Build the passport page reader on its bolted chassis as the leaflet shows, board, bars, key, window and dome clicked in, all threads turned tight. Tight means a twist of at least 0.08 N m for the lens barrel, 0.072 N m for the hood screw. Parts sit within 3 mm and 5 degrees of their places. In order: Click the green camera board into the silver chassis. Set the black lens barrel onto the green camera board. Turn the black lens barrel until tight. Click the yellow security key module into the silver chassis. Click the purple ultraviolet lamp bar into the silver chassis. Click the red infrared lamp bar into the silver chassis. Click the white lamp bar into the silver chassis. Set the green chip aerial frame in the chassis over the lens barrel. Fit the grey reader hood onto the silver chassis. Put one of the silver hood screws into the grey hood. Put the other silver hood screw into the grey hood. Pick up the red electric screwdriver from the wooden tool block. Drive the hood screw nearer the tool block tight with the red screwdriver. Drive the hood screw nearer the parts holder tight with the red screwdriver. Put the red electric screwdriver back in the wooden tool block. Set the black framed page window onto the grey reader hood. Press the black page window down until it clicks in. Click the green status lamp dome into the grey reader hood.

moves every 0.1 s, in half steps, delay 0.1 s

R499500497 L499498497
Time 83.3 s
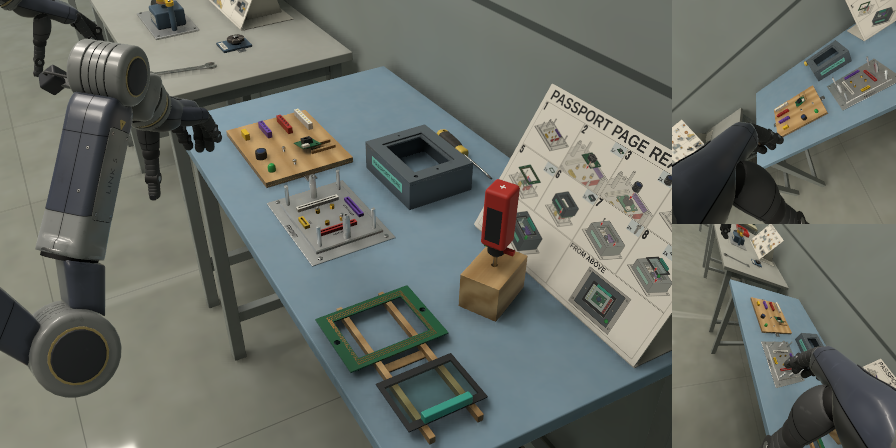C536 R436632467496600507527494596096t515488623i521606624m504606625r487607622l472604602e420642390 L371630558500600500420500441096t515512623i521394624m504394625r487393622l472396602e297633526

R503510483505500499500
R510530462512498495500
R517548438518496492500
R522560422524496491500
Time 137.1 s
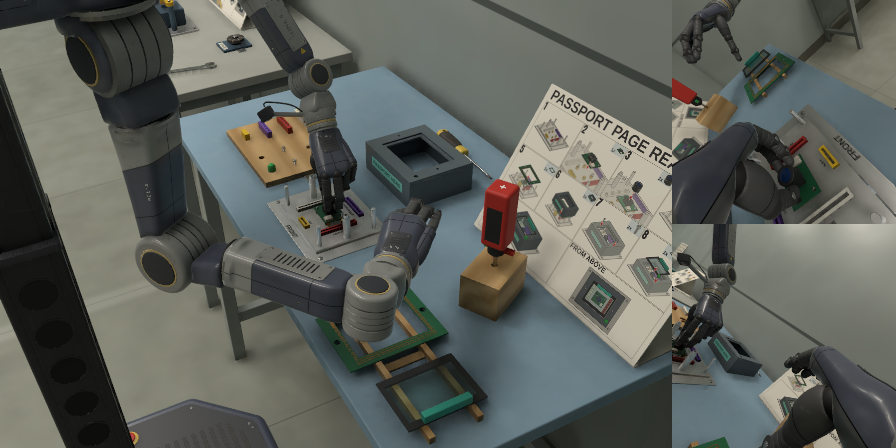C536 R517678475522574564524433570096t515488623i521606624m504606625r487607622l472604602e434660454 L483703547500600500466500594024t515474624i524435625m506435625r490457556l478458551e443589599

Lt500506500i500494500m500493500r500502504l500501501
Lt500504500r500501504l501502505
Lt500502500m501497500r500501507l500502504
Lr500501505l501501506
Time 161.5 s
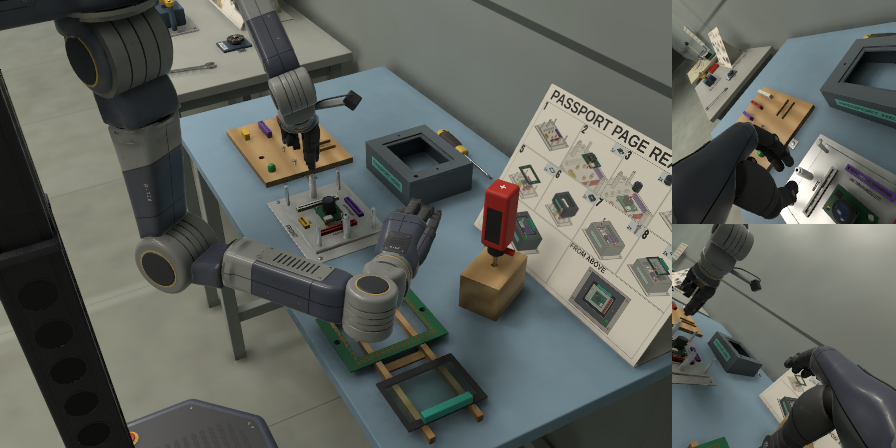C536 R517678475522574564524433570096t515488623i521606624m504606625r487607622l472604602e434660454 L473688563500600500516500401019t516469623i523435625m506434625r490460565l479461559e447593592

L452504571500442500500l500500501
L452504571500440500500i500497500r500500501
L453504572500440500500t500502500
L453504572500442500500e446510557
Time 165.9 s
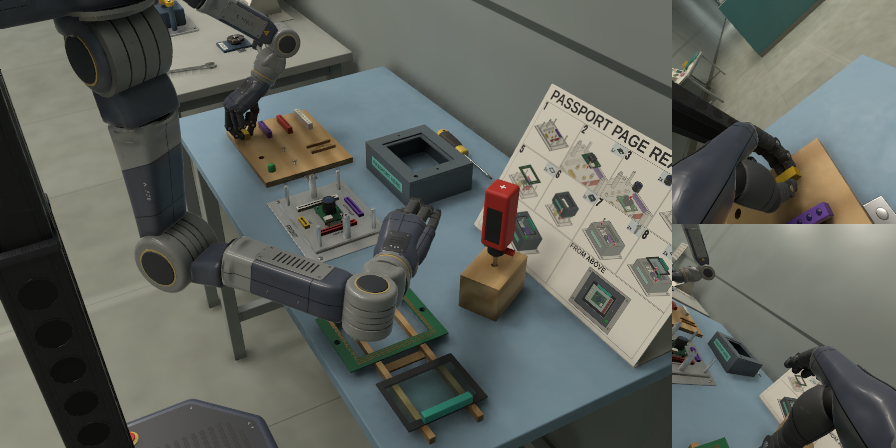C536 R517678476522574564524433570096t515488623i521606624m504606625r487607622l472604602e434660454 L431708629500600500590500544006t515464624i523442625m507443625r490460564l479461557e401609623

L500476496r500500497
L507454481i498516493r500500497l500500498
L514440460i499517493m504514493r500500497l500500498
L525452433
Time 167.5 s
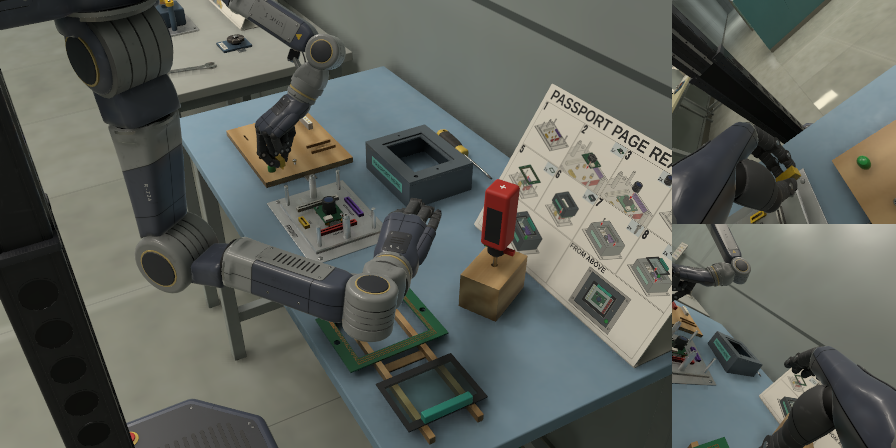C536 R517678475522574564524433570096t515488623i521606624m504606625r487607622l472604602e434660454 L460690563500600501590500544006t515464624i523442625m503444625r490457556l478458551e431607607

L540498403
L533528415
L525558433498502499500
L515566462
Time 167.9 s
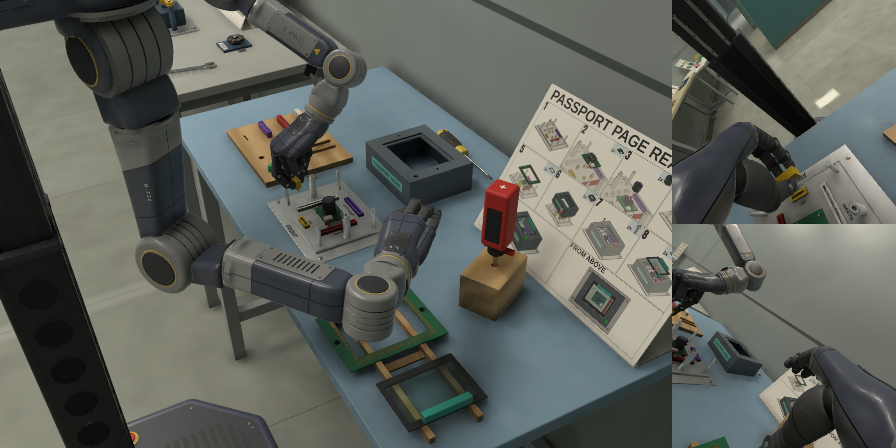C536 R517678475522574564524433570096t515488623i521606624m504606625r487607622l472604602e434660454 L469694544499600500590500544006t515464624i522442625m503444625r490457556l478458551e442612591

L504558489t500469485m503515492
L497534501501500498500
Lm500514493
Li498514494m495513493
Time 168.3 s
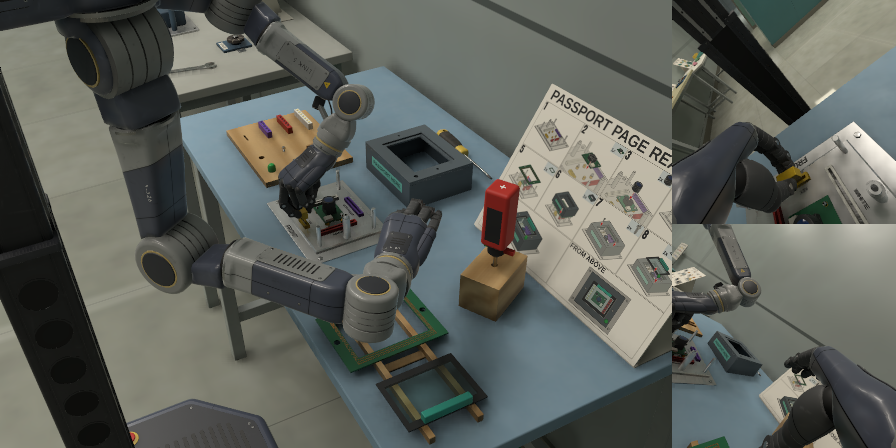C536 R517678475522574564524433570096t515488623i521606624m504606625r487607622l472604602e434660454 L470704540500600501590500543005t512464624i523445624m510442626r490457556l478458551e442616586

Lt505470485m495515492
L499498502498502499500t507470486m496518491
L499498502498510499500
L497498501500520500500t508471486m499520489
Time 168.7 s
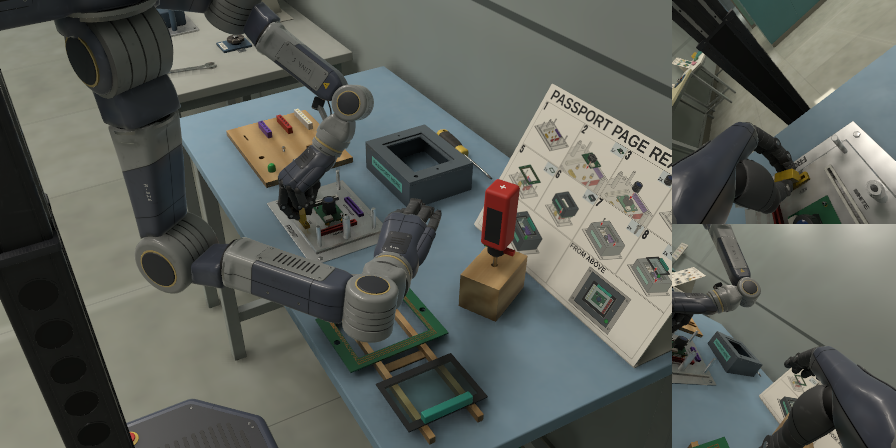C536 R517678475522574564524433570096t515488623i521606624m504606625r487607622l472604602e434660454 L470704540500600500591500542005t510463623i523444624m504441626r490457556l478458551e443616586

L498500499500530500500
L498500499499534502500
L497500501499536502500
L497500501499538502500
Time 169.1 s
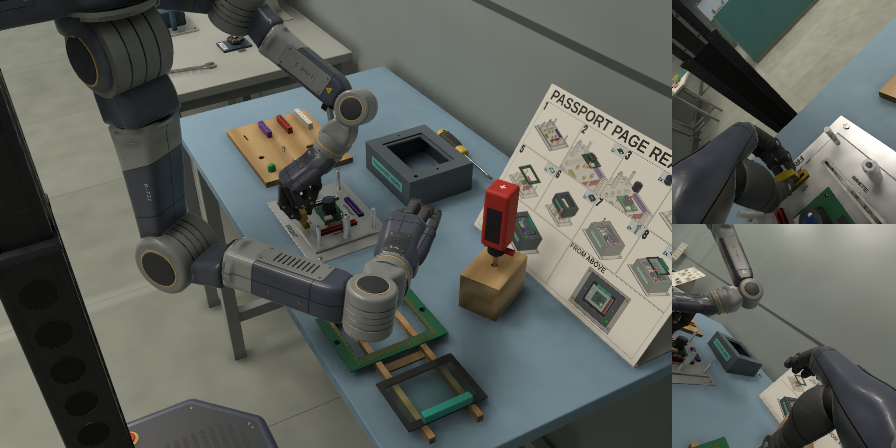C536 R517678475522574564524433570096t515488623i521606624m504606625r487607622l472604602e434660454 L471704540499600499598501521004t513463623i523445624m503443625r490457556l478458551e446615580

L497500501500538500500
L498498499500536500500
L498498499501536503500
L499500502501536503500
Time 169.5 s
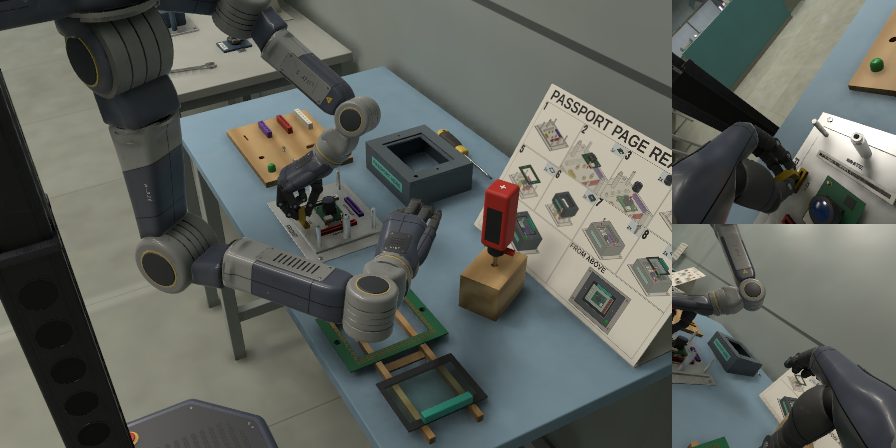C536 R517678475522574564524433570096t515488623i521606624m504606625r487607622l472604602e434660454 L471704540498600499600502493004t513463623i523445624m503443625r490457556l478458551e449614574

L497500501499536502500
L497498501500536500500
L497498501500538500500
L498500499500538500500
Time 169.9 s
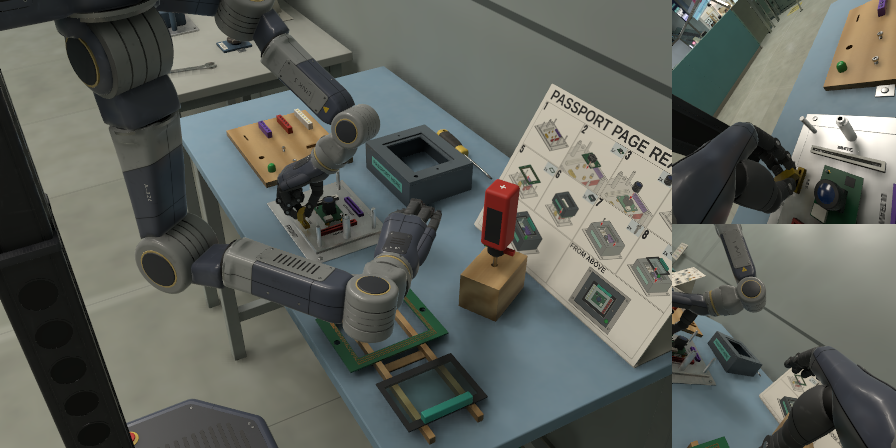C536 R517678475522574564524433570096t515488623i521606624m504606625r487607622l472604602e434660454 L471704540497600500594503466004t514463623i523445624m503443625r490457556l478458551e450613570

L498500499501536503500
L497500501501536503500
L497500501502536501500
L497498501500536500500
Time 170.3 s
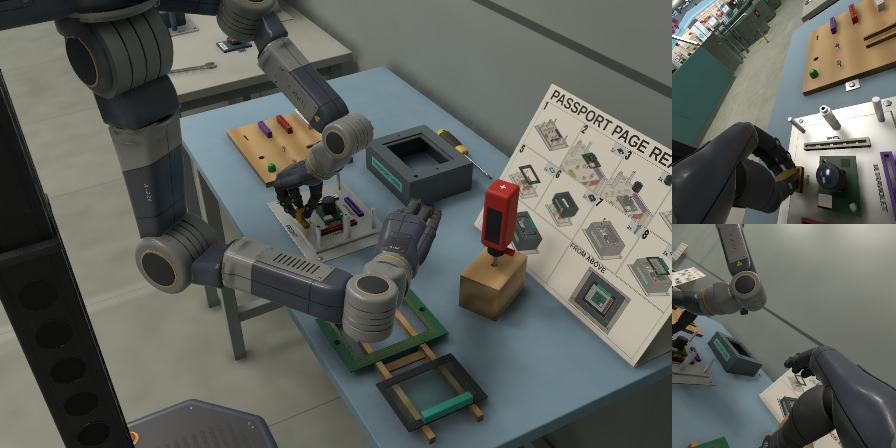C536 R517678475522574564524433570096t515488623i521606624m504606625r487607622l472604602e434660454 L471704540495600501581505441004t514463623i523445624m503443625r490457556l478458551e452611566

L498498499500536500500
L498500499502536501500
L498500499501538503500
L497500501501538503500
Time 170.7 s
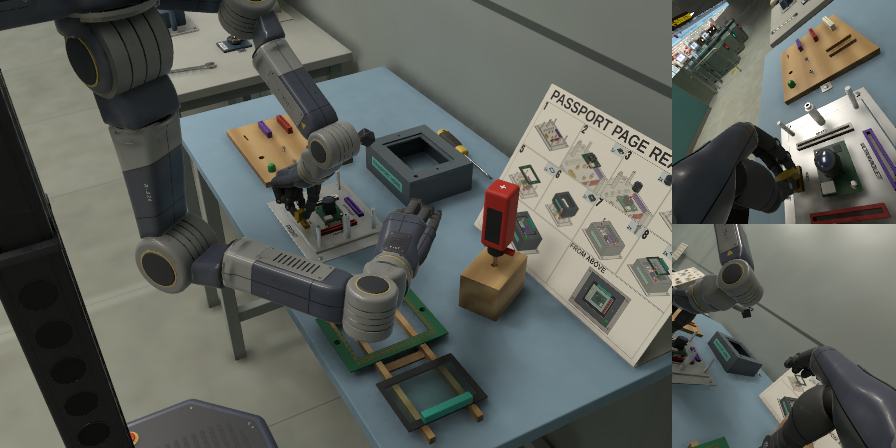C536 R517678475522574564524433570096t515488623i521606624m504606625r487607622l472604602e434660454 L471704540495600503561506421004t515463623i523445624m503443625r490457556l478458551e453609563

L497500501502536501500t502470486i497515494
L497498501500536500500
L498498499500536500500
L497500501502536501500
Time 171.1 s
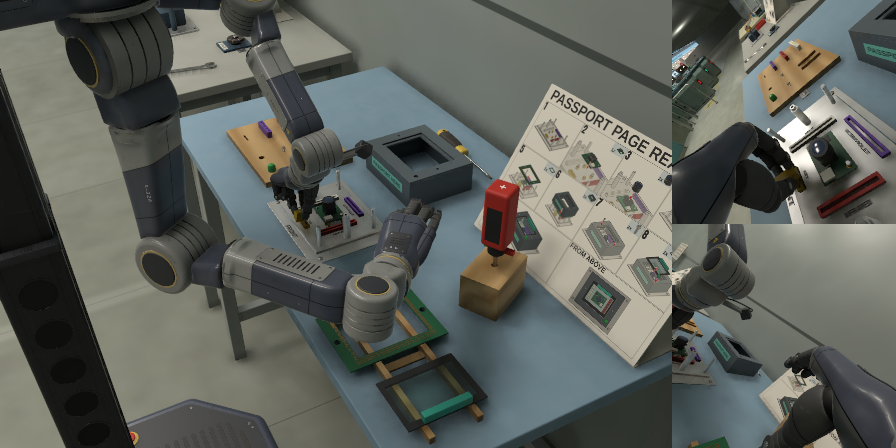C536 R517678475522574564524433570096t515488623i521606624m504606625r487607622l472604602e434660454 L471704540495600505537506407004t515463623i521444625m503444625r490457556l478458551e454607562

L496500500502536501500
L498498499502536501500
L498498499502536501500
L497500501500536500500t501470486i499515493
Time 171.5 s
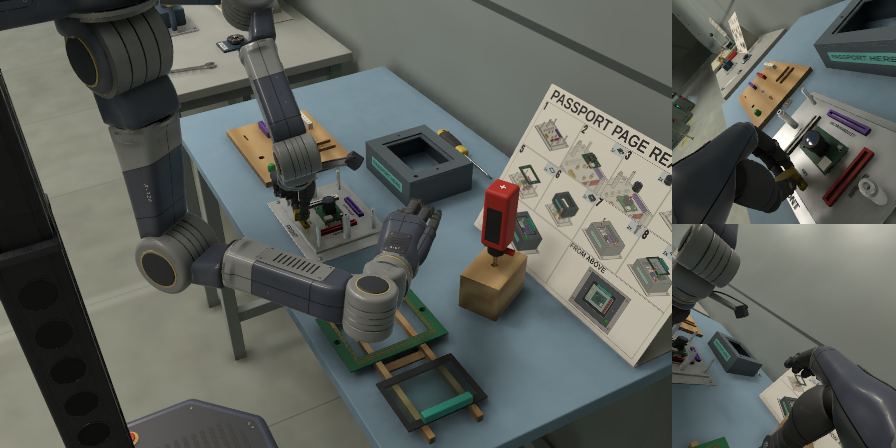C536 R517678475522574564524433570096t515488623i521606624m504606625r487607622l472604602e434660454 L471704540496600507510508401004t515463624i521444625m503444625r490457556l478458551e454605561

L497500501501538498500e499500509
L497500501503538499500e496508514
L496500500502536501500e495508516
L496500500502536501500e494508522
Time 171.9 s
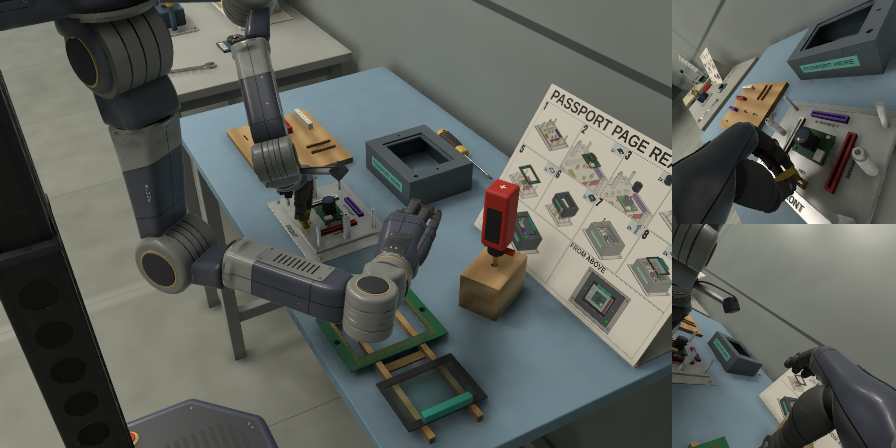C536 R517678475522574564524433570096t515488623i521606624m504606625r487607622l472604602e434660454 L471705540498600509482509402005t514464624i521443625m503444625r490457556l478458551e454605563

L496500500501536498500t500470486
L497500501501536498500e496504519
L500500500503536499500e494506522
L497500501502536501500
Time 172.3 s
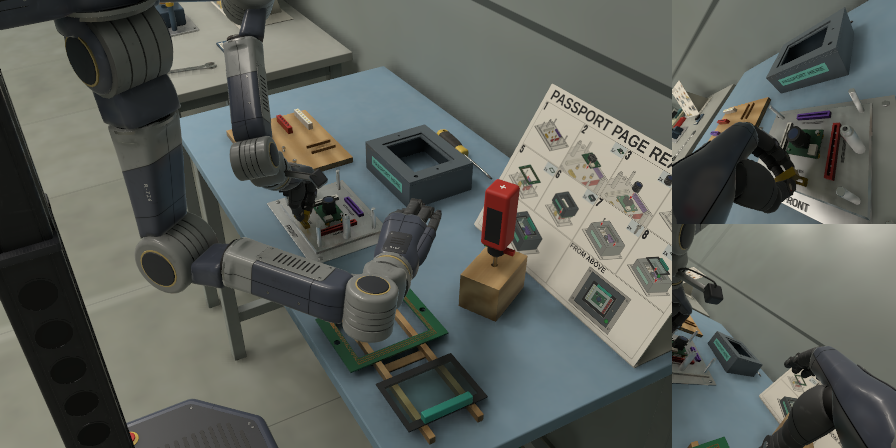C536 R517678475522574564524433570096t515488623i521606624m504606625r487607622l472604602e434660454 L471705540500599511456510411006t513464624i521443625m503444625r490457556l478458551e453606567

L496500500501536498500
L497500501501536498500
L497500501501530498500
L497498501500520500500
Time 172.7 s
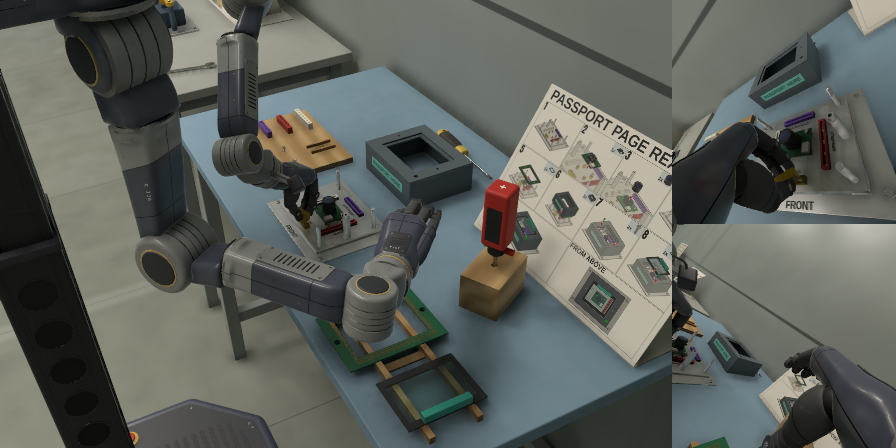C536 R517678475522574564524433570096t515488623i521606624m504606625r487607622l472604602e434660454 L471705540504599511433511426006t513464624i521443625m503444625r490457556l478458551e454603568

L497498501500510500500
L497500501500504500500
hold
hold
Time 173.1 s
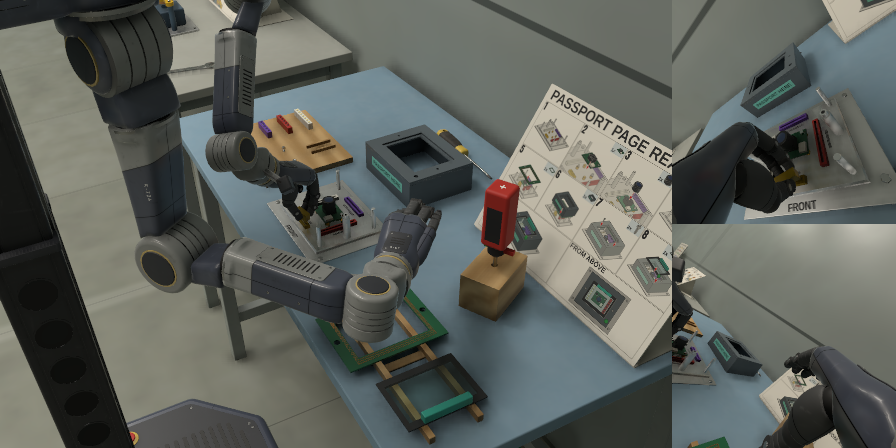C536 R517678475522574564524433570096t515488623i521606624m504606625r487607622l472604602e434660454 L471705539504599511428511431006t513464624i521443625m503444625r490457556l478458551e454602568

hold
hold
L499498502496508500500
L498498503491516499500
L499498506488522497500
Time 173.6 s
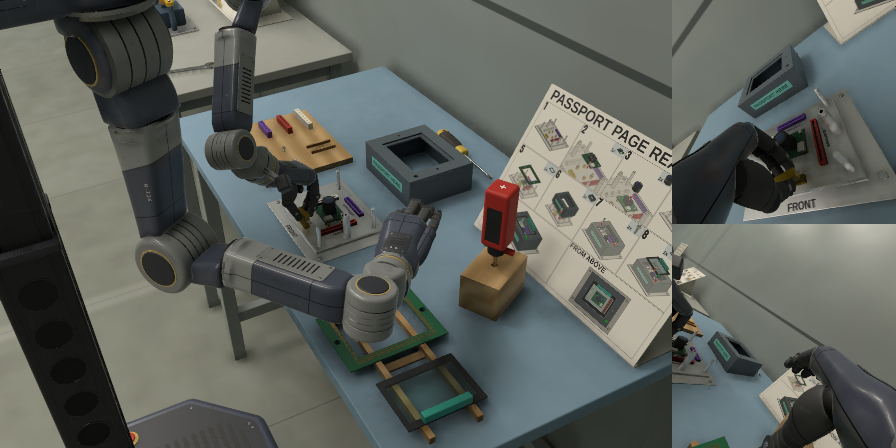C536 R517678475522574564524433570096t515488623i521606624m504606625r487607622l472604602e434660454 L471705539505600508424509435006t513464624i521443625m503444625r490457556l478458551e454601570

L499498506483526497500
L498498503482526499500
L498498503484526500500
L498498503487522502500t500469485m502517491e487490543
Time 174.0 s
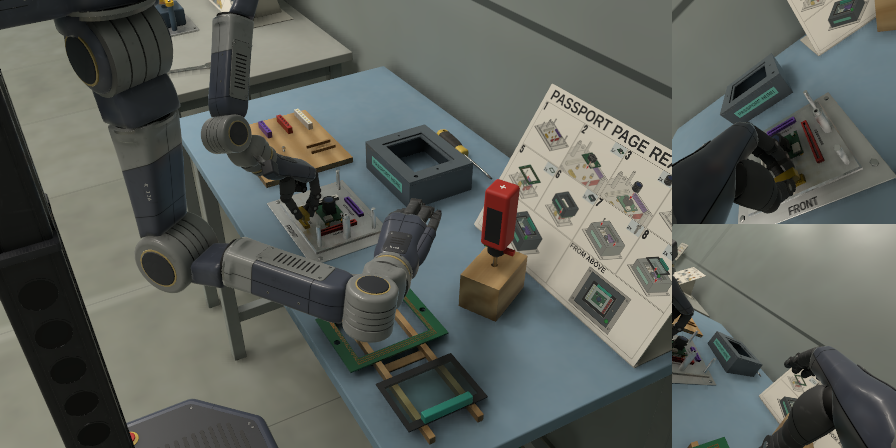C536 R517678475522574564524433570096t515488623i521606624m504606625r487607622l472604602e434660454 L471705540506600494413503451006t513464624i521443625m503444625r490457556l478458551e452596578

L498498503490516501500
Le490500525
L497498501498502499500
Lm503518490
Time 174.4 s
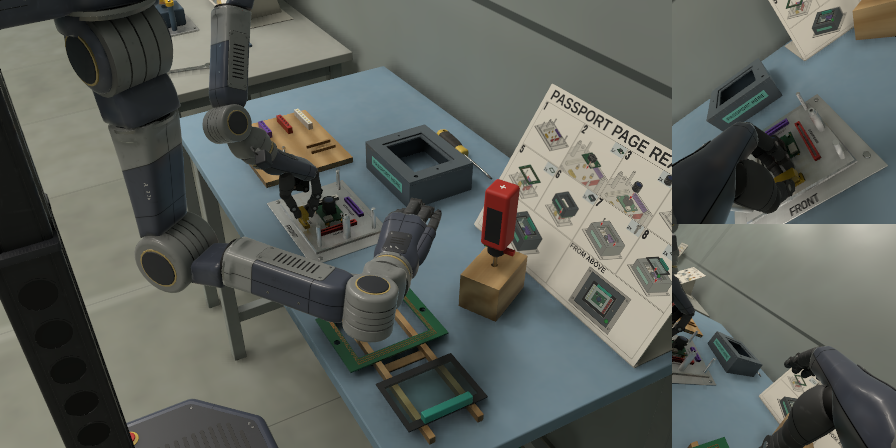C536 R517678475522574564524433570096t515488623i521606624m504606625r487607622l472604602e434660454 L471705540505599490410500457006t512464624i521443625m502444625r490457556l478458551e450596584

hold
hold
L499500502498500499500m501517491
L499504502
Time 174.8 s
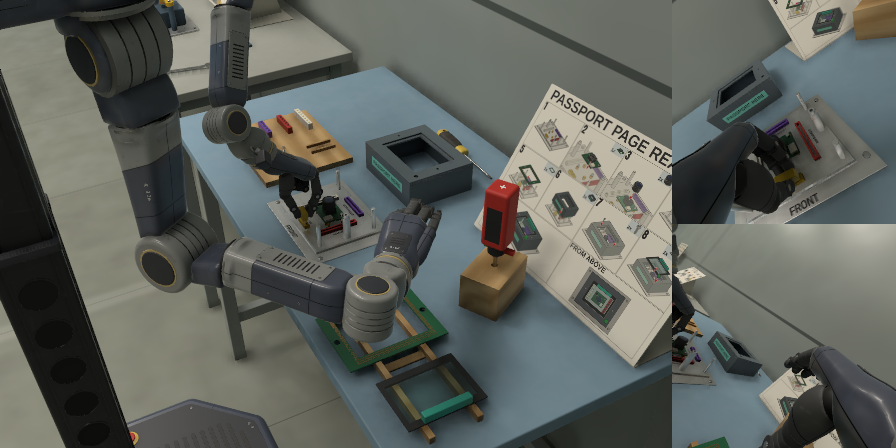C536 R517678475522574564524433570096t515488623i521606624m504606625r487607622l472604602e434660454 L471705540505599489410500457006t512464624i521444625m506443625r490457556l478458551e450596584

L496506502498500499500m499515492
L497508501t505469486i499512494m495512494e495514504
L497510501t509470487i499511495m495514493e494516506
L496514502t511471487m497517492
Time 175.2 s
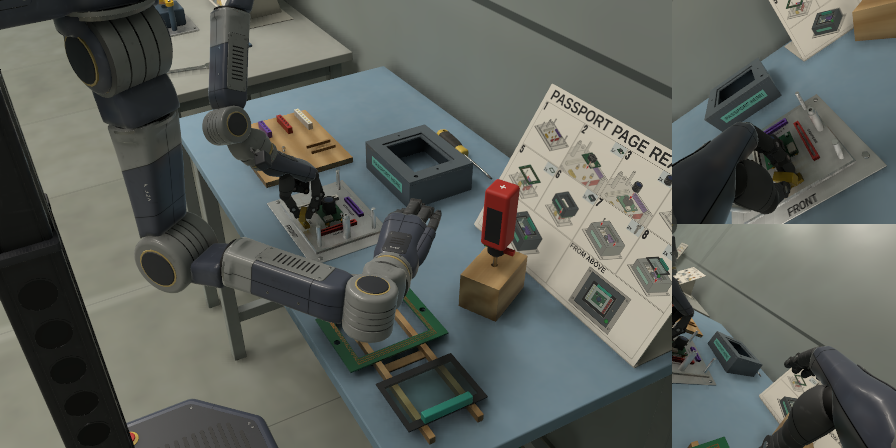C536 R516678475522574564524433570096t515488623i521606624m504606625r487607622l472604602e434660454 L471706540506599488410500457004t506463623i522448624m507440626r490457556l478458551e450598585

L497518505m498519490
L495520504500500500500t512470486m497519491
L496524502
L499500502
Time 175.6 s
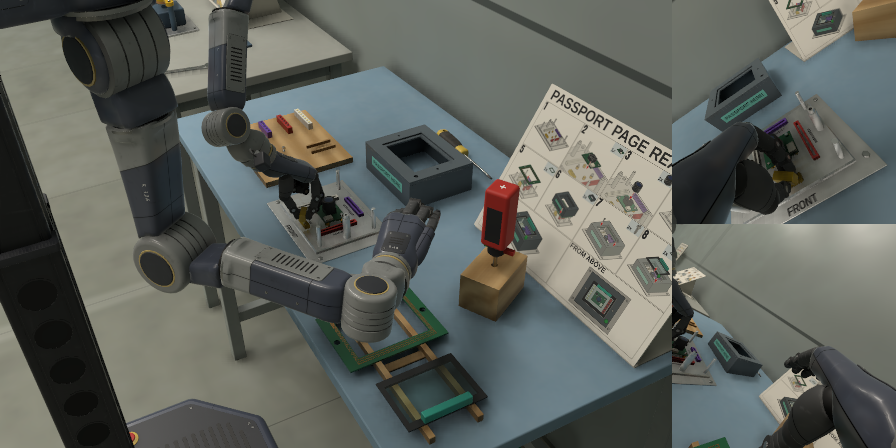C536 R516678475522574564524433570096t515488623i521606624m504606625r487607622l472604602e434660454 L471706540507599489410501457004t507463622i522447624m508441625r490457556l478458551e449598585

hold
hold
hold
hold
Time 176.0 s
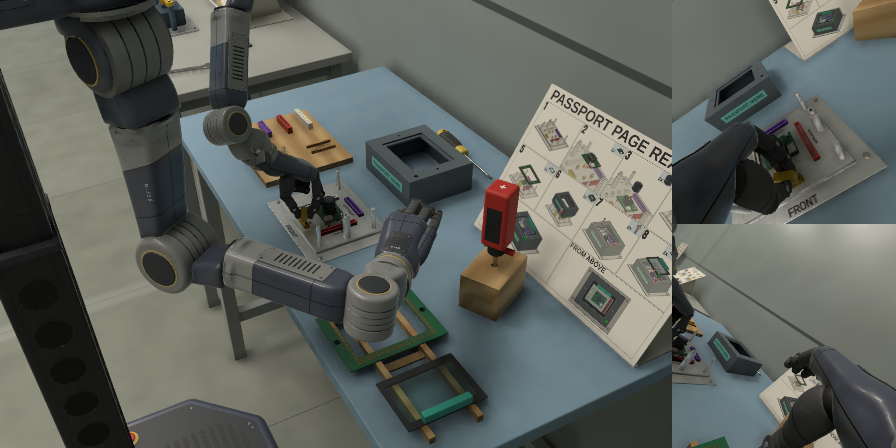C536 R517678475522574564524433570096t515488623i521606624m504606625r487607622l472604602e434660454 L471706540506599488410500457005t509463623i522446624m507441626r490457556l478458551e449598585

hold
L496490502
L496480502
L497482501t508470486i498514493m498517491
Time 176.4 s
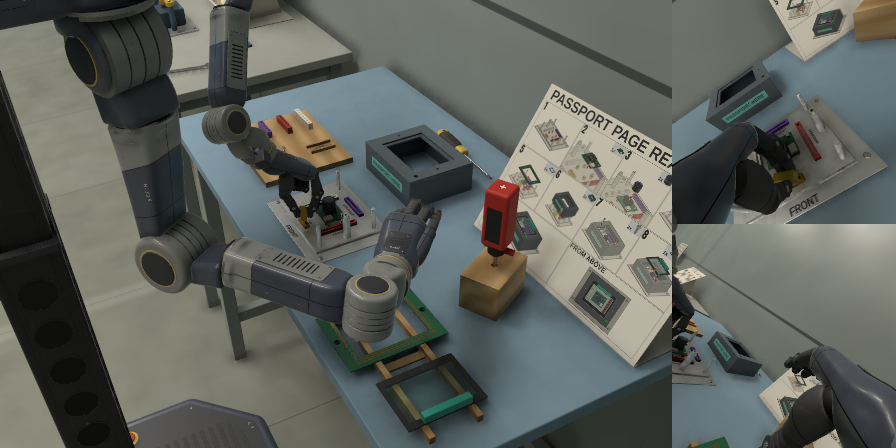C536 R517678475522574564524433570096t515488623i521606624m504606625r487607622l472604602e434660454 L471704540506599489410500457005t509463623i522445625m507441626r490457556l478458551e449596586

hold
hold
hold
L498500499500498500500t506470486
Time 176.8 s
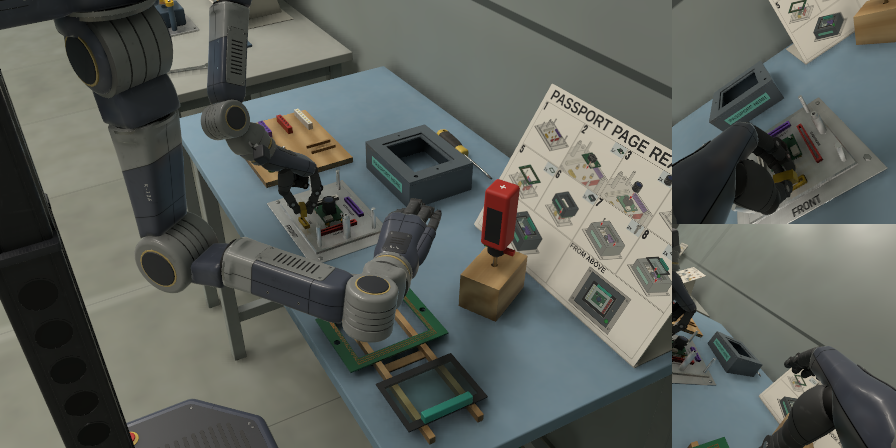C536 R517678475522574564524433570096t515488623i521606624m504606625r487607622l472604602e434660454 L471703540506599489410500457005t509463623i522445624m504441626r490457556l478458551e449595586

L497502501499492497500
L497502501499486495500
L497502501498484492500
L497504498498484492500
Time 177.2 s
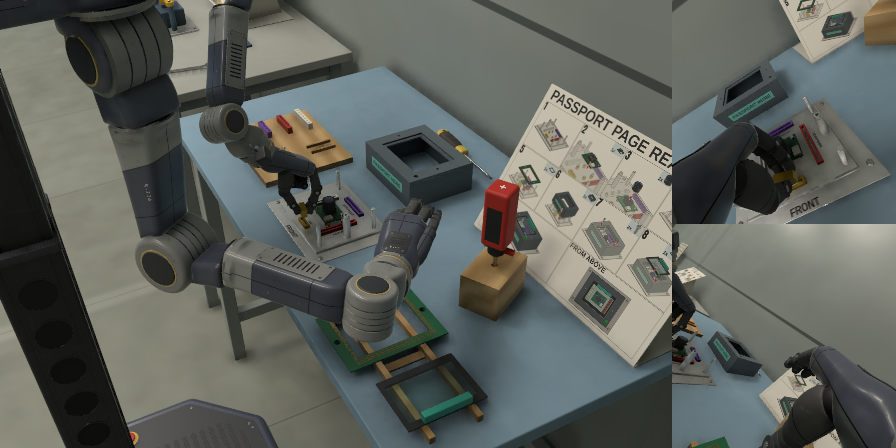C536 R517678475522574564524433570096t515488623i521606624m504606625r487607622l472604602e434660454 L471703540510599488414503449005t508463623i522445624m504441626r490457556l478458551e449599585

L497504498500482493500
L496504500501482491500t505470486m501517491
L496504500501484491500
L496506500500484493500
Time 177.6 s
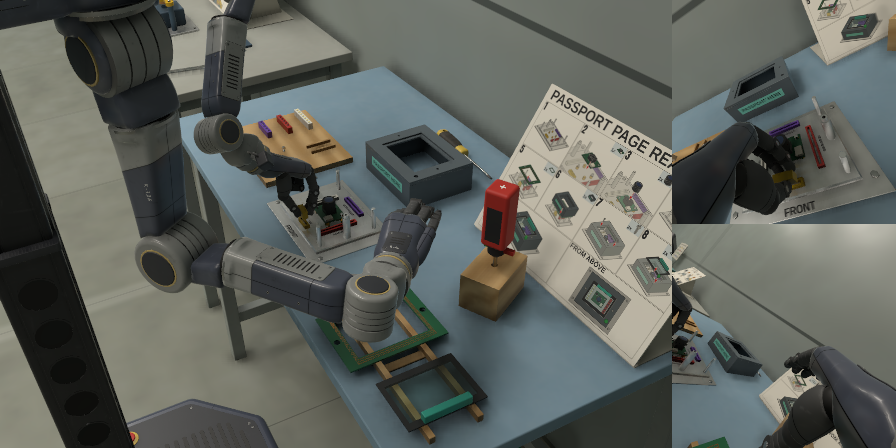C536 R517678475522574564524433570096t515488623i521606624m504606625r487607622l472604602e434660454 L471704540518598490421508439005t506463623i522445624m502441626r490457556l478458551e449604583

L497506501m503518491
L497506501
L498506499
L497506501t511472488i499508496m495515493
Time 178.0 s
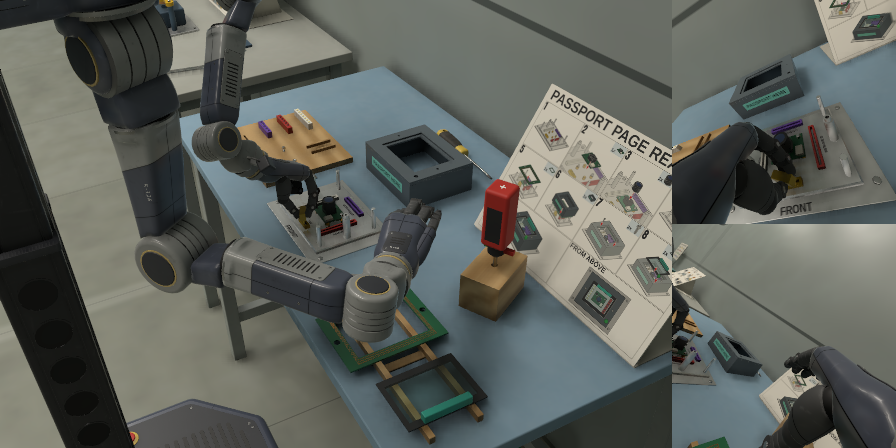C536 R517678475522574564524433570096t515488623i521606624m504606625r487607622l472604602e434660454 L471706540520598491424509435000t501461621i522451622m511441626r490457556l478458551e448607582

hold
L497500501t514474489m495517492
Li498507497m495519491
hold
